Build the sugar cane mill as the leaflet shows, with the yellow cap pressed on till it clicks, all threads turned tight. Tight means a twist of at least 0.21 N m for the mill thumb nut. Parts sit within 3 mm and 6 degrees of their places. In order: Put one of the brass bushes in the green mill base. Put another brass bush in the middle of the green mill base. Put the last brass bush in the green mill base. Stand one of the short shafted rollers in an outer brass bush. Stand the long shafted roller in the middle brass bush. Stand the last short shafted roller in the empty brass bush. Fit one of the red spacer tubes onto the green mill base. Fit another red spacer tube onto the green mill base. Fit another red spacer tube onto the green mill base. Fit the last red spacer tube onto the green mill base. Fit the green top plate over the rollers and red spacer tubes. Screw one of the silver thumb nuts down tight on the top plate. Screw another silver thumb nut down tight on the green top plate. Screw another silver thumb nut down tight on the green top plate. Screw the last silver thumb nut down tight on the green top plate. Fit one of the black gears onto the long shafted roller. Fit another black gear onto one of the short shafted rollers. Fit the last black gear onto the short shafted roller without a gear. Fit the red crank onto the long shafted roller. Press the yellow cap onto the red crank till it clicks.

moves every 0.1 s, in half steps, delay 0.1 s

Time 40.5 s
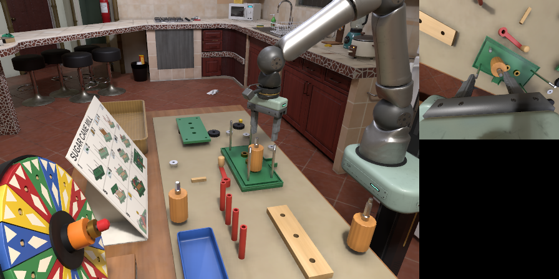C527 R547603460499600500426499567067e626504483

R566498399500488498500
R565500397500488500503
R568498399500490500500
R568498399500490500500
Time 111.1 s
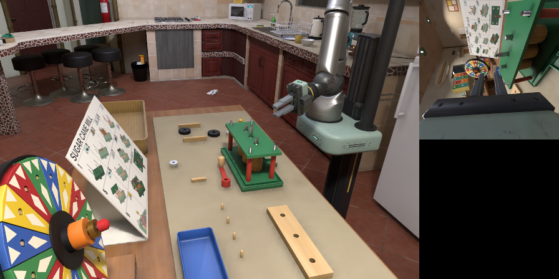C527 R556588486424532443526595520025e627500571

R474474469519464477503
R443496445521472477500
R423506435523480477500
R426512443522490481500
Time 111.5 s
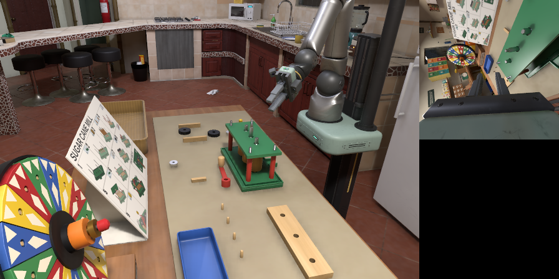C527 R545585476445553436535585540028e623500570

R441514461518498486506
R471522494520498483500
R492536533526500479506
R510550567531500472500
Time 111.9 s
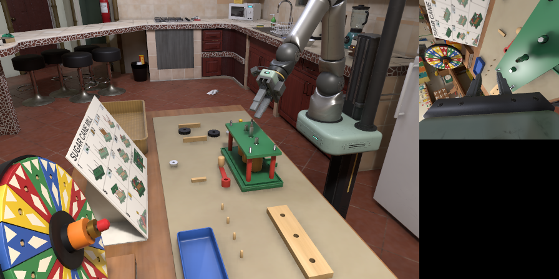C527 R536591475454570446545571554040e614502565

R524562584537500469504
R540560592533500472500
R556552594528498478500
R564546591526478483500
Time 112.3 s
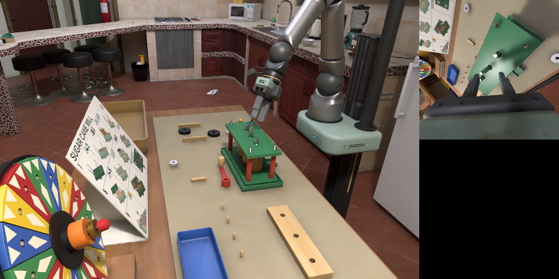C527 R547605497473590466556543571044e616501568

R563546583526450485504
R559548573525428487500
R558550563525414491500
R549554552526408495500
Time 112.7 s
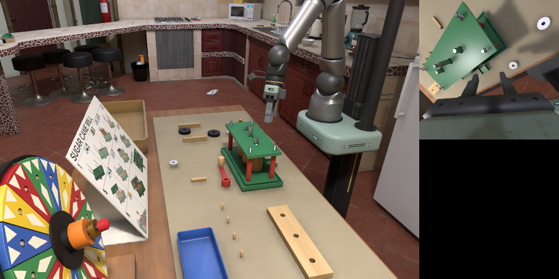C527 R558614511494597475518526595048e616501571

R538556544526408499500
R520562532525410505500
R508566519523414509503
R501558508519430510500
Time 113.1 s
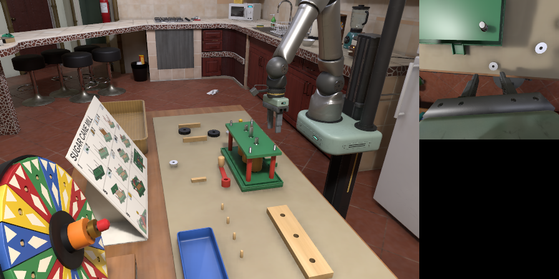C527 R563627518503600493452507587051e607504567

R499544504513448508500
R498524502507470505500
hold
R500500500
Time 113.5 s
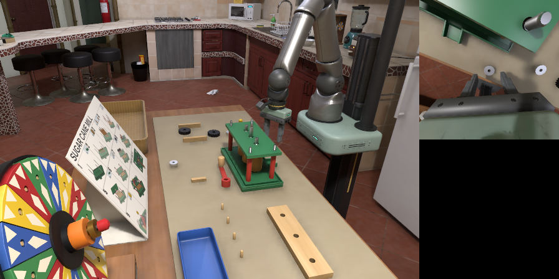C527 R563633519499600500431500573051e602506563

hold
hold
R500522500500508500500
R500544500500516500500
R500550498500516500500
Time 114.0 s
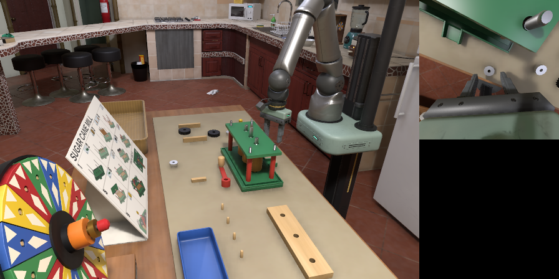C527 R563637519499600500435500576051e599508560

R500542500500512500484
R500526500
R498512500
hold
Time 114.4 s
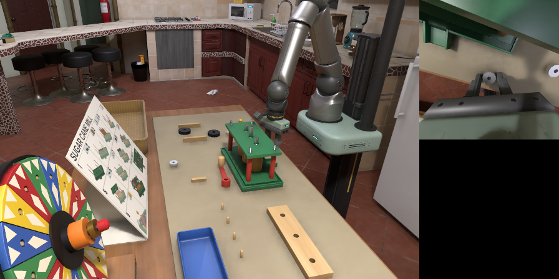C527 R563644519500600500440500580035e595510557

hold
R500498500500500500465
hold
R500500500
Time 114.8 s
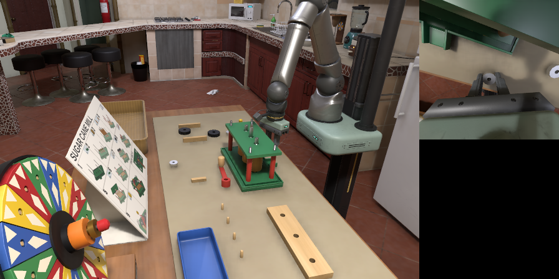C527 R563645519500600500440500580028e595510557

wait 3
R500474500500486500500
R500444500500468500500
R500414500500448500500
R500396500500432500500
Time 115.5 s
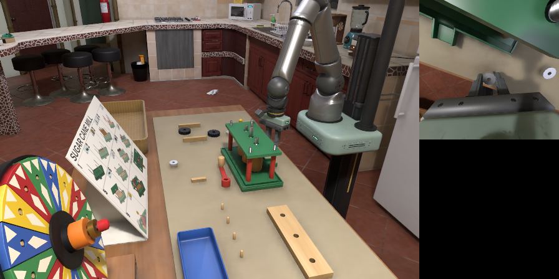C527 R563636519499600500428500569028e602506564

R502384500500424500500
R500382500500420500500
R496386499502416500500
R492392497502410500500
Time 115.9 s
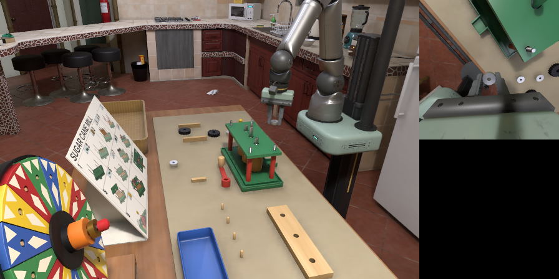C527 R563611519499600499401499517028e618501572

R481414492500406498500
R469436490500402498500
R458460487500400500500
R454478484500400502500
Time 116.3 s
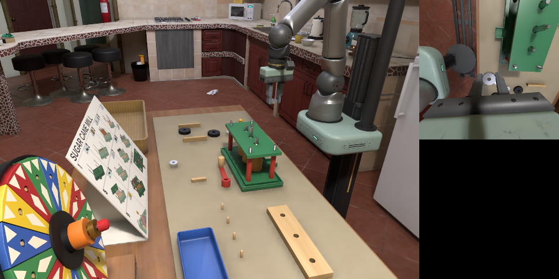C527 R558593517500600499415500447028e618500573

R447492482500400500500
R445502483500400500500
R450508484500406500500
R458512487500418500500
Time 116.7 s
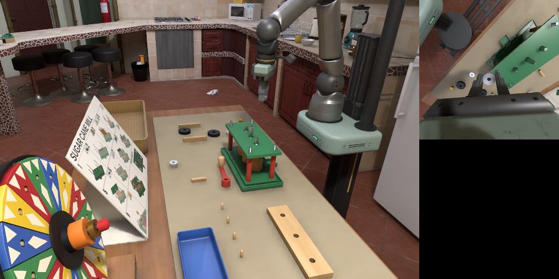C527 R546592513501600500475500403028e606503572

R473522491498440500500
R487530496498464502500
R498522498500484502500
R500508500500494500500
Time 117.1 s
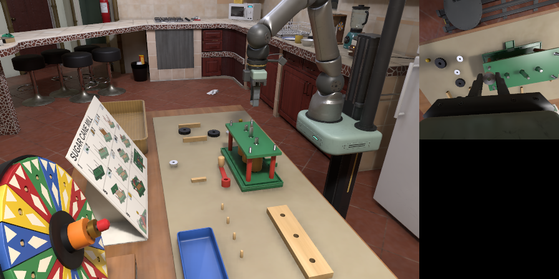C527 R541597512500600500513500401028e601505571

hold
hold
hold
R500512500
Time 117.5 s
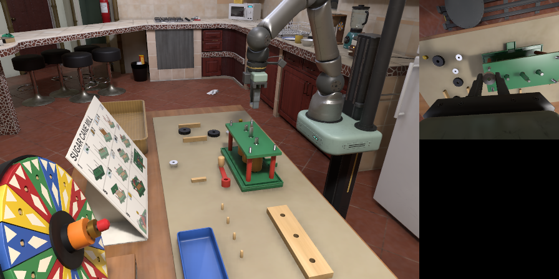C527 R541597512500600500515500401028e601505571

R498528500
R496534500
R498534500
R498532498
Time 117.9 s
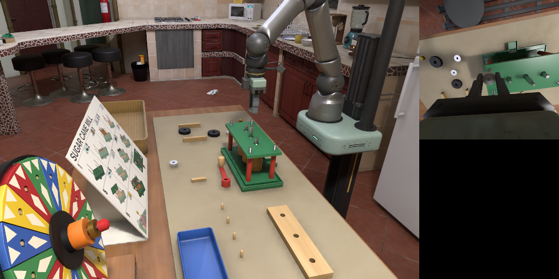C527 R541604512500600500515500401028e598507570

R498530498
R498524498
R500516500
R500508500
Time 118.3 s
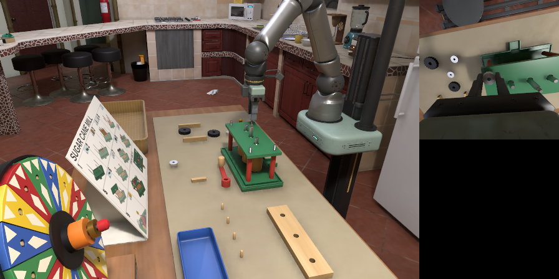C527 R541609511500600500515500401028e595508570

hold
hold
hold
R500510500500500500504
R500518500500506500500
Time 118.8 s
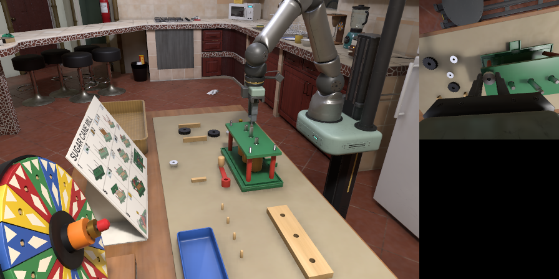C527 R541611511500600500515500401028e594508569

R500514500500530500500
R500504500500556500500
R502500500500584500500
R502500500500602500500
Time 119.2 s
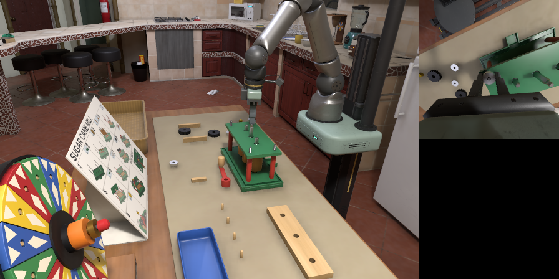C527 R540612512500600500474500403027e595508567

R502500500500610500500
R502502500500612500500
R502502500500612500500
R500502498500612500500
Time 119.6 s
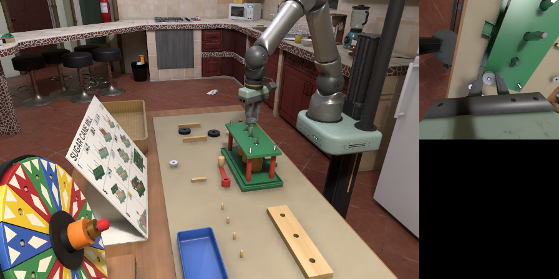C527 R541612512500600499411500455027e598507564

R500502498500612500500
R500502498500612500500
R500502498500612500500
R500502498500612500500
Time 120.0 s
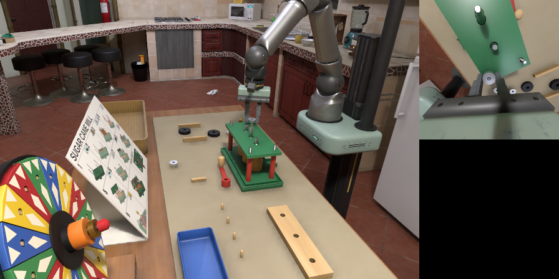C527 R541612512500600499407500538027e600507561

R500502498500612500500
R500502498500612500500
R500502500500612500500
R500500500500612500500
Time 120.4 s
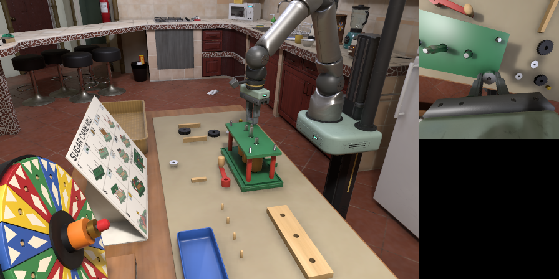C527 R541612512499600500467500595027e602507559

R500500500500612500500
R500500500500612500500
R500500500500612500500
R500500500500612500500
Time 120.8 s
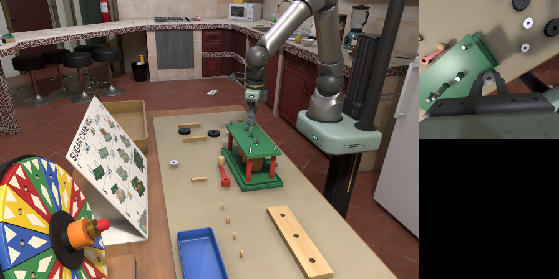C527 R541612511499600500550500587027e604507556

R500500500500612500500
R500500500500612500500
R500500500500612500500
R500500500500610500500
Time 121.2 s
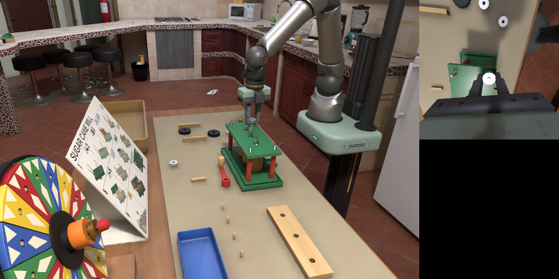C527 R541612511500600500598500520027e606507553

R500500500500598500500
R500500500500578500500
R500500500500546500500
hold
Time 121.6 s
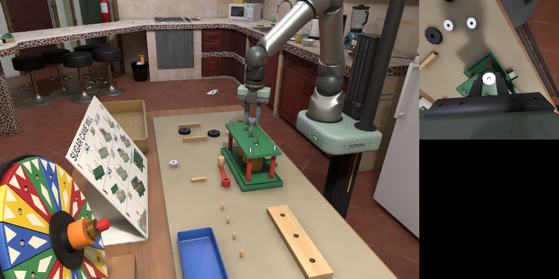C527 R541612511500600500593500463027e608508551

hold
hold
R500500500500500500510
hold
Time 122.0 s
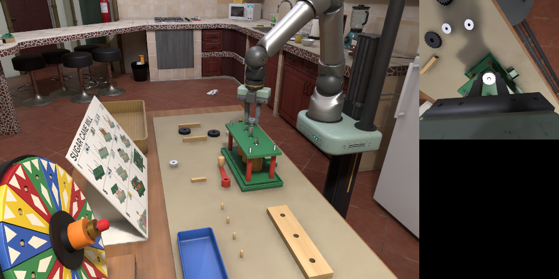C527 R541612511500600500592500462037e608508551

hold
hold
R500500500500486500500
R500500500500458500500
R500500502500430500500
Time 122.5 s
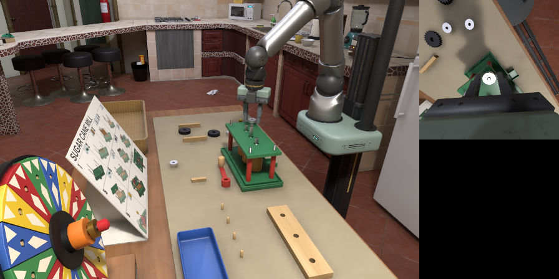C527 R541612511500600500595500470037e607508551

R500500502500408500500
R500500500500396500500
R500502500500390500500
R500502500500390500500
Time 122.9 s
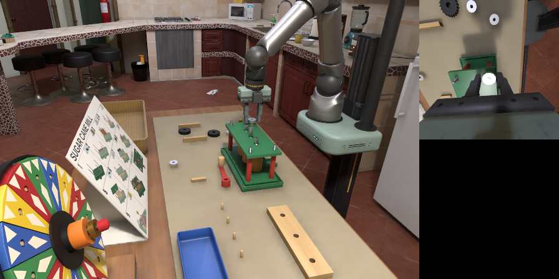C527 R541612512500600500592500540037e605507554

R500500500500392500500
R500498498500392500500
R500500500500390500500
R500500500500390500500
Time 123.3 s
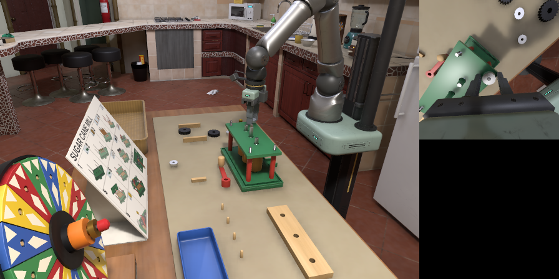C527 R541613511499600500532500595037e603507557

R498500500500392500500
R500500498500390500500
R500500500500390500500
R500500500500392500500
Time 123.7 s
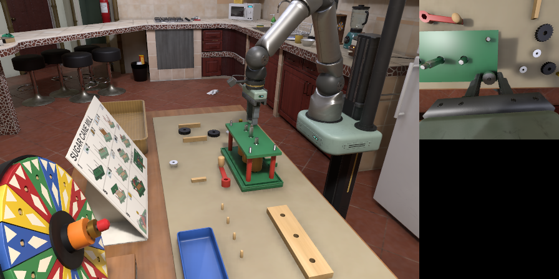C527 R541613511499600499451500587037e601507560

R500500500500390500500
R500500500500390500500
R500500500500392500500
R500500500500390500500
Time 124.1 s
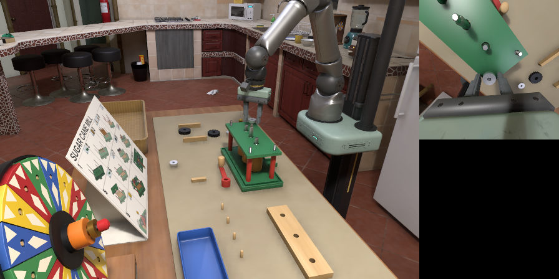C527 R541613511500600499403500523037e599507563

R500500500500390500500
R500500500500392500500
R500500500500392500500
R500500500500398502500
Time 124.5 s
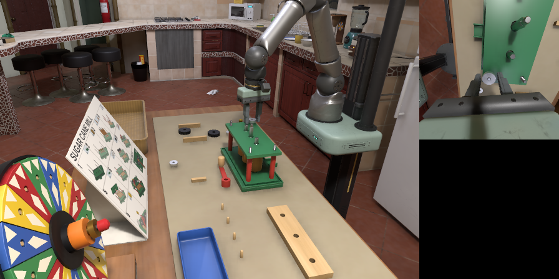C527 R541613511500600499418500443037e596508566

R500500500500410502500
R502500500500438500494
R500500500500472500500
R500500500500494500494
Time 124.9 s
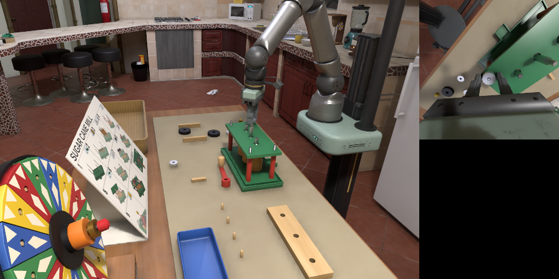C527 R541613511500600499461499408031e595508568

hold
R500500500500502500494
R500500500500500500500
R500500500500514500500
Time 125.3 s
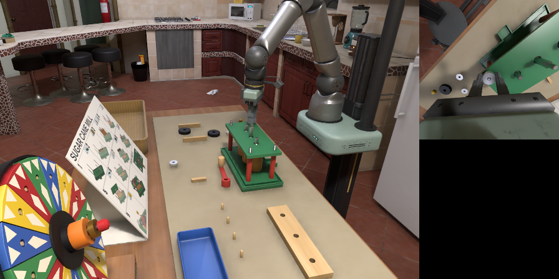C527 R541612511500600500462500407027e595508568

R500500500500542500500
R500500500500570500500
R500500500500590500500
R500502500500602500500
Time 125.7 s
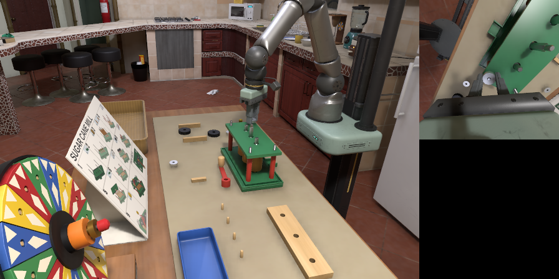C527 R541613511500600499423499436027e597508566

R500502500500608500500
R500502500500608500500
R500502500500608500500
R500502500500606500500
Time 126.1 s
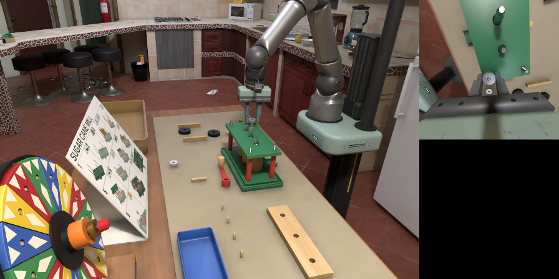C527 R541613511499600500401499512027e599507563

R500502500500606500500
R500502500500608500500
R500502500498608500500
R500502500498606500500
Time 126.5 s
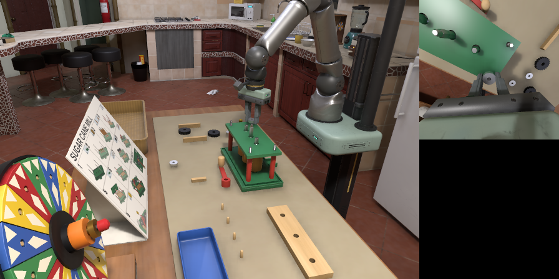C527 R541613512499600500441500581027e601507560

R500502500500608500500
R500502500500608500500
R500502500500606500500
R500502500500608500500
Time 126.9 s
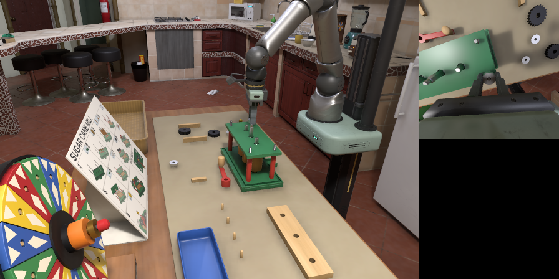C527 R541613512499600500518500598027e603507557

R500502500500608500500
R500502500500608500500
R500502500500608500500
R500502500500606500500
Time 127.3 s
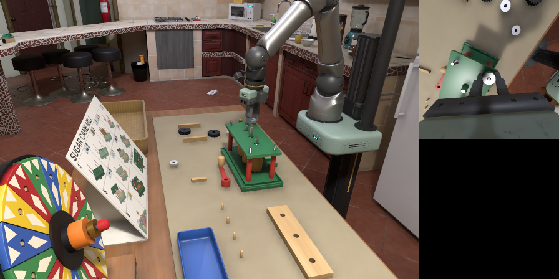C527 R541613512500600500585500553027e605507554

R500502500500608500500
R500500500500608500500
R500500500500606500500e514502480
R500500500500600500500
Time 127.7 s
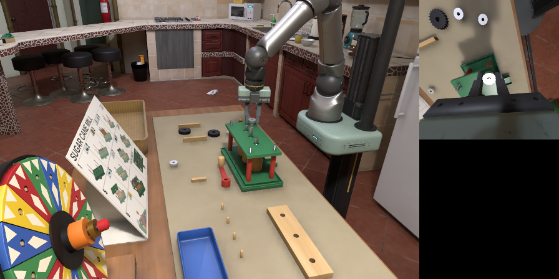C527 R541613512500600500597500475027e607508551

R500500500500588500500
R500500500500560500500
R500500500500528500500
hold
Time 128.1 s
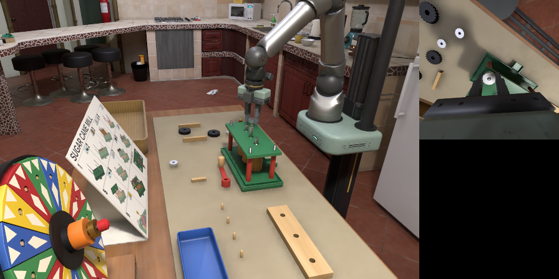C527 R541613512500600500575500434027e609508549

hold
R500500500500498500510
hold
hold
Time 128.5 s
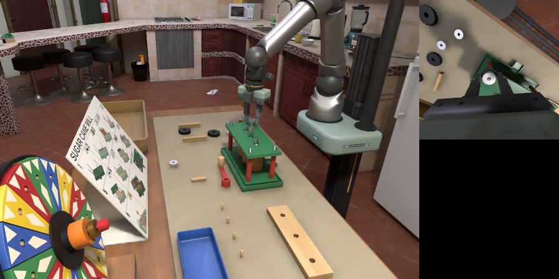C527 R541613512500600500576500434037e609508549

hold
R500500500500496500500
R500500500500474500500
R500500500500446500500
R500500500500418500500
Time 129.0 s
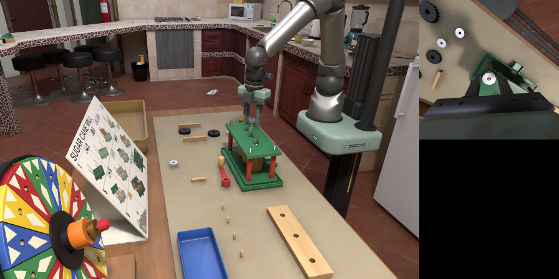C527 R541613511500600500584500446037e608508550

R500500500500400500500
R500500500500394500500
R500500500500392500500
R500500500500392500500
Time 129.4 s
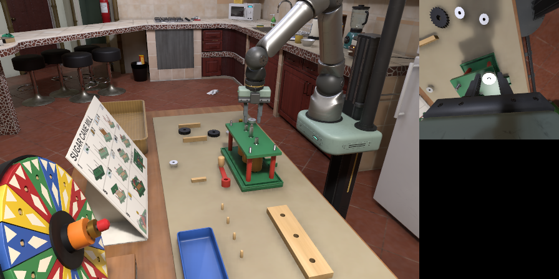C527 R541613511500600501598500518037e606507553

R500500500500392500500
R500500500500392500500
R500500500500392500500
R498500500500392500500
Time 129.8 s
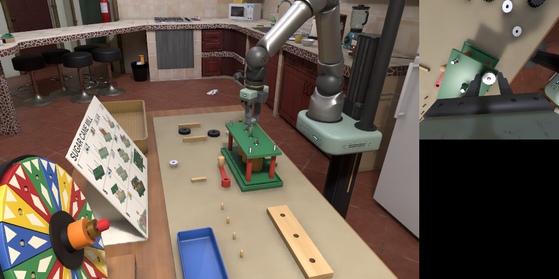C527 R541613511499600500553500585037e604507556

R500500500500392500500
R500500500500392500500
R500500500500392500500
R500500500500392500500
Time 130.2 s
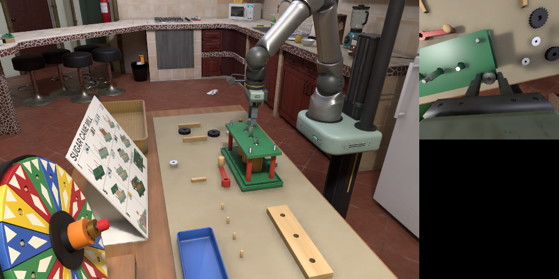C527 R541613511499600500474500597037e602507559

R500500500500392500500
R500500500500392500500
R500500500502390500500
R500500500502392500500
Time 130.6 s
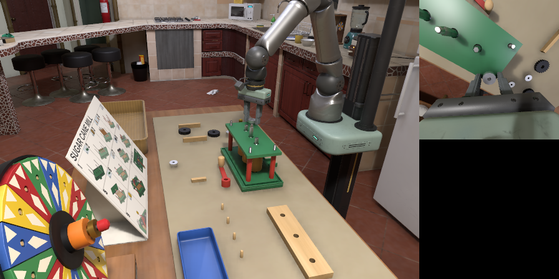C527 R541613512499600499411500546037e600507562

R500500500500392500500
R500502500500392500500
R500502500500392500500
R500500500500392500500
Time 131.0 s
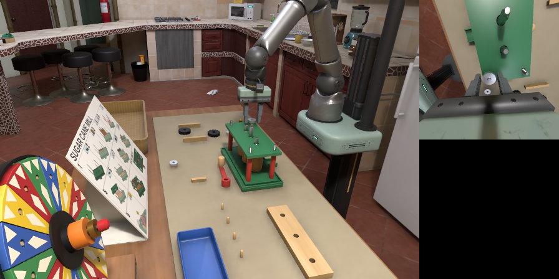C527 R541613511500600500406500466037e597508565

R500498500500392500500
R500500500500392500500
R498500500500394500500
R500500502500406500500
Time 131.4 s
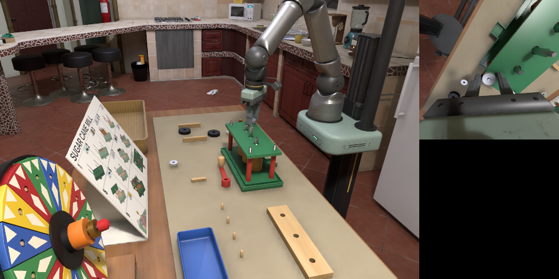C527 R541613511500600500461500408037e594508568

R500500500500422500494
R500500500500456500500
R500500500500486500494
hold
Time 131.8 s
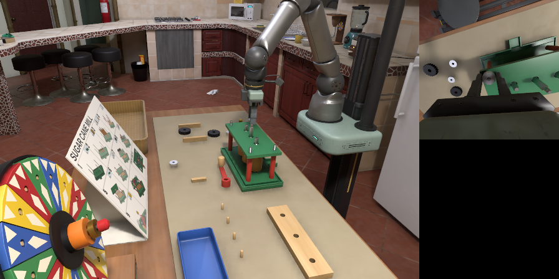C527 R540613512500600500507500400027e593509569

R502500500500500500494
hold
R502500500500506500500
R502500500500528500500
R502500500500556500500
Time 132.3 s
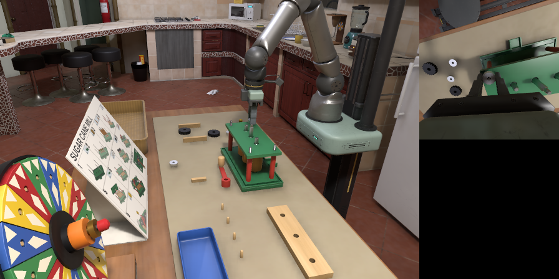C527 R540613512500600500503500400027e593509569

R502500500500582500500
R502500500500600500500
R502500500500608500500
R502500500500610500500
